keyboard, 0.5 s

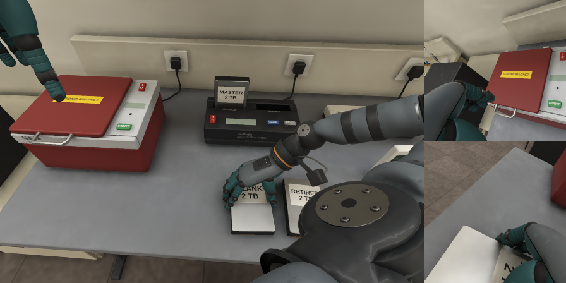R 96 511 231, -2 96 -28, -100 -1 1, 96, tips 16 -11 123, 21 105 125, 4 102 125, -13 102 122, -28 105 101. L -220 151 249, 0 100 0, 66 0 -75, 96, tips 15 12 123, 21 -106 124, 4 -106 125, -13 -107 122, -28 -104 102. Camera 1334, 0 76 65, 100 0 0

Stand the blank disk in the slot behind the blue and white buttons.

R> a1 r11 x11
